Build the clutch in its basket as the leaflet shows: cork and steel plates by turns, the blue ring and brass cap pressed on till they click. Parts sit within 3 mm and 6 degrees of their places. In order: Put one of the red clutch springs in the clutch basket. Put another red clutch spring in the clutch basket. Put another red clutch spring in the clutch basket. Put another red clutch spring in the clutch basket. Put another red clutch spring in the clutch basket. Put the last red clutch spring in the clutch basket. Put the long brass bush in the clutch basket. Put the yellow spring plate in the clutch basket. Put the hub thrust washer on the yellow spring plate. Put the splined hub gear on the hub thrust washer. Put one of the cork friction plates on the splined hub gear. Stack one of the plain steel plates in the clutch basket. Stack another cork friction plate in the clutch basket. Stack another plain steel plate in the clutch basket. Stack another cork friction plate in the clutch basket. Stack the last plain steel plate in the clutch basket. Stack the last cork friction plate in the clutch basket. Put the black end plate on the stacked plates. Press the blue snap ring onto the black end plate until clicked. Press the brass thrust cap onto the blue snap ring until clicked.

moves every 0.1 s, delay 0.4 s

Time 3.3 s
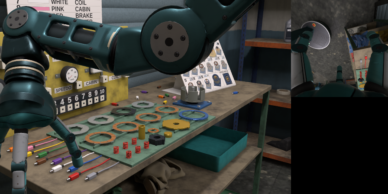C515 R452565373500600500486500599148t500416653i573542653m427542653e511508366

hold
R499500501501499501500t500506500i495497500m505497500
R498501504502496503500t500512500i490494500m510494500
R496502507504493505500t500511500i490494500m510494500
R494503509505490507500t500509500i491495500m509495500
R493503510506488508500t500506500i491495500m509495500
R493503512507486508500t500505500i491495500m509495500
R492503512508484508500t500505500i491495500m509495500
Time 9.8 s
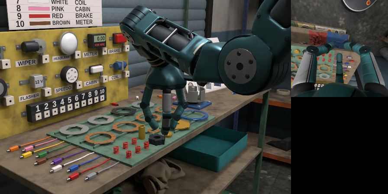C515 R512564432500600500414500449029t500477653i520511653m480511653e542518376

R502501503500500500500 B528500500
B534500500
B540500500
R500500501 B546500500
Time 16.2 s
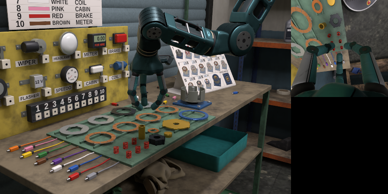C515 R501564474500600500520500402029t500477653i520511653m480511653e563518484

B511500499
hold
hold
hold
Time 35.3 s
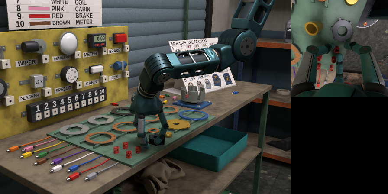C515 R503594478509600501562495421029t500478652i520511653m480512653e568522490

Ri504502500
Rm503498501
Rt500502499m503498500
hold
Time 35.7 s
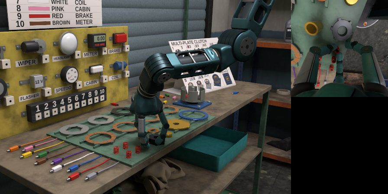C515 R503594478509600501562495421026t500483653i523514652m483510654e568522490

Rt500503499m505497498
Rt500503500
hold
hold
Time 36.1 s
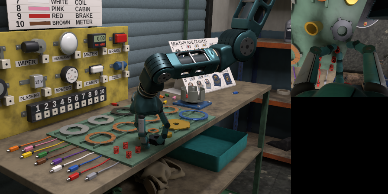C515 R503594478509600501562495421027t500484652i527515652m484509655e568522490

R500497500
R500493500
R500489500
R501487501
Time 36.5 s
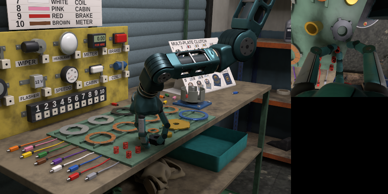C515 R503594478509600501562495421026t500484653i527515652m485509655e568522490

R504486507500501500500
R507486514500502500500
R512486524500504500500
R516486532500505500500
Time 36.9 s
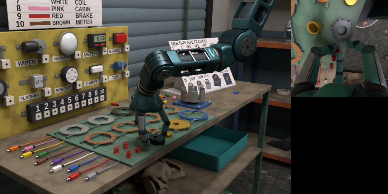C515 R503590478509600501562495421026t500484653i527515652m485509655e569523491

R520488541500506500500
R522490546500507500500
R524491548500508499500
R524492548500509499500
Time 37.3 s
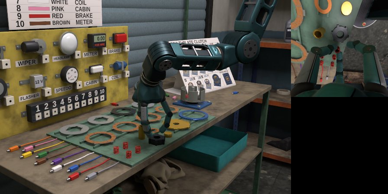C515 R507585485509600501558495419026t500484653i527515652m485509655e575526496

R524493548500509500500
R524494548500509500500
R524494548500510500500
R524494548500511500500
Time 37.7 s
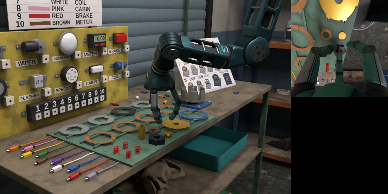C515 R515581501509600499551495414026t500484653i527515652m485509655e583528501

R524494547500511499500
R523495548500511499500
R523495548501511500500
R523495548501511500500
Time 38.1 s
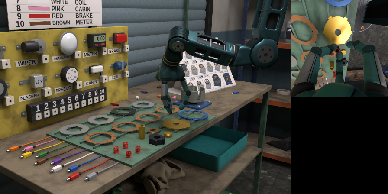C515 R526578523508600496537494407026t500484653i527515652m485509655e594530506

R524495548501510500500
R523496548500510500500
R523496548500510500500
R523497549501510499500
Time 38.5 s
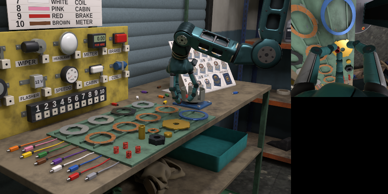C515 R536575543508600494522493403026t500484653i527515652m485509655e596530507

R523497549501510499500
R523497549500509500500
R523498549500508500500
R523500547501508500500
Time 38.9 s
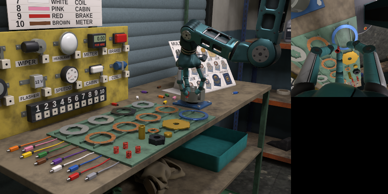C515 R547574563507599492507492401026t500484653i527515652m485509655e594530511

R521501543501507500500
R519502537501505500500
R513503527501504500500
R508503516
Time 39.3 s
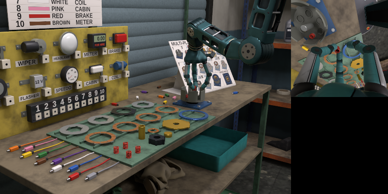C515 R556573583506599491495491401026t500484653i527515652m485509655e590528520

R503503507
R501503502
hold
hold
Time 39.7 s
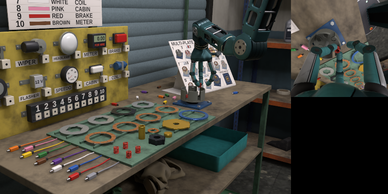C515 R563574596505599491487491401026t500484653i527515652m485509655e589527527

hold
hold
hold
hold
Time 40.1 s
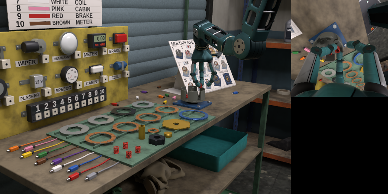C515 R564575597505600491487492401026t500484653i527515652m485509655e589527527

hold
R499503501499500499500
R498506501
R498509501
R500512501
R500516500
R500517500
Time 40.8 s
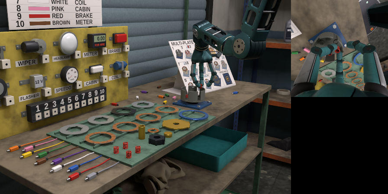C515 R564576598505599491487491401026t500484653i527515652m485509655e589527527

R500514500
R500509500
R500506500
R500505500
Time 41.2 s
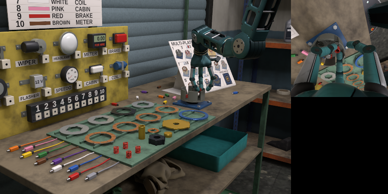C515 R563582598506599490487491401026t500484653i527515652m485509655e589526528

R500504500
hold
R500501500
hold
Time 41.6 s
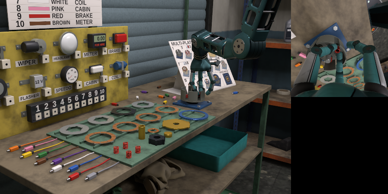C515 R563585598506599490487491401026t500484653i527515652m485509655e589527527

hold
hold
R500501500
R500502500
R500502500
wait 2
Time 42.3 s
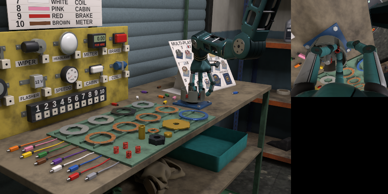C515 R563586598506599491487491401026t500484653i527515652m485509655e589527527

hold
hold
R500499499
R500498499
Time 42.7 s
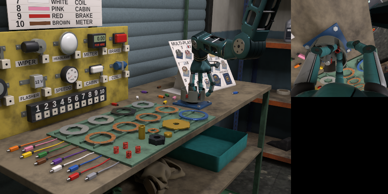C515 R563587598506599491487491401026t500484653i527515652m485509655e589526527

hold
hold
hold
hold
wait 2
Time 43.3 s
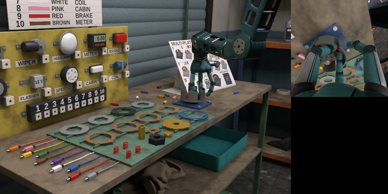C515 R563586598506599491487491401026t500484653i527515652m485509655e589527527

hold
R500501500
R500502500
R500502500
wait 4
R500499500
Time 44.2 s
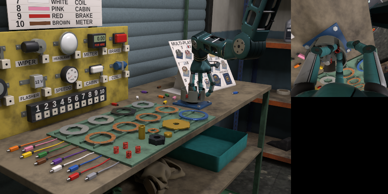C515 R563587598506599491487491401026t500484653i527515652m485509655e589527527

R500498500
R500498500
hold
hold
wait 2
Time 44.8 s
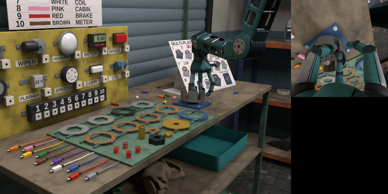C515 R563586598506599490487491401026t500484653i527515652m485509655e589527527

hold
hold
R499501500
R499502500
R500502500
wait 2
R500500499
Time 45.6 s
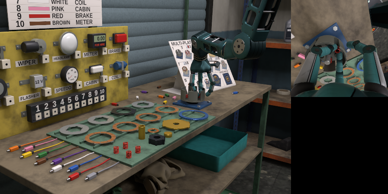C515 R563586598506599491487491401026t500484653i527515652m485509655e589527527

hold
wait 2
R500501500
hold
R500501500
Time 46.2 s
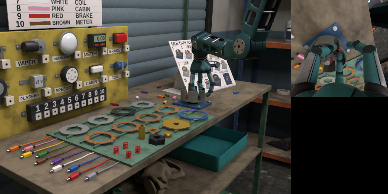C515 R563587597506599491487491401026t500484653i527515652m485509655e589527527

hold
hold
hold
hold
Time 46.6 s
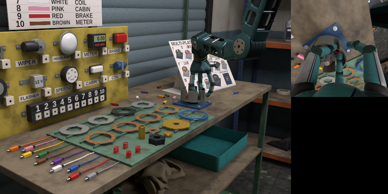C515 R563587597506599491487491401026t500484653i527515652m485509655e589527527

Rt500497499m497502500
hold
Rt500497499
Rt500496500m497502500
Rt500496500
Rt500498500m497502499
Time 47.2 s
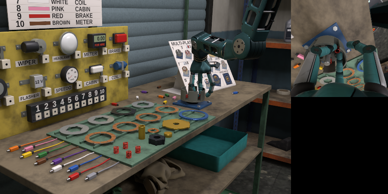C515 R563587597506599491487491401029t500482653i527515652m483510655e589527527

hold
Rm499500499
Rm501499499
hold
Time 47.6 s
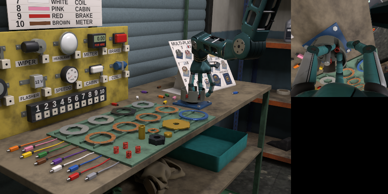C515 R563587597506599491487491401034t500478652i527515652m480511655e589527527

Rm502499499
hold
R500499500
R500492500
R500484500
R500476500
R499473499
R496475494
